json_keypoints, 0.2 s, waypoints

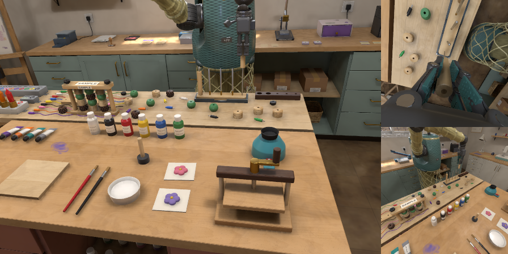R 563 48 1083, 1 0 -100, -99 15 -1, 17. Base. Camera 1854 -112 1467, -86 -7 -51, -4 100 -7
{"arm": {"points": [562.5, 48.8, 1202.9, 581.4, 45.6, 1083.0, 545.1, 51.3, 1082.8]}, "base": [0.0, 0.0, 0.000]}

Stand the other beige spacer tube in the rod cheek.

{"arm": {"points": [563.1, 48.1, 1171.6, 573.3, 46.3, 1051.6, 553.6, 49.6, 1051.6]}, "base": [0.2, 0.0, 0.000]}
